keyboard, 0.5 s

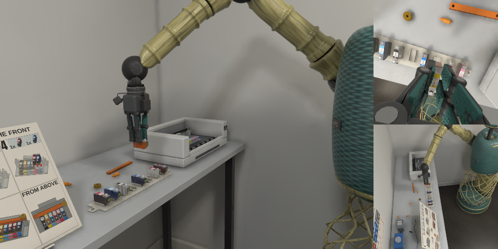R -173 242 1021, 0 100 -1, 52 0 86, 14. Base. Camera 409, 0 20 98, 100 2 0

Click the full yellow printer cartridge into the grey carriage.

> d34 r22 w88 x14
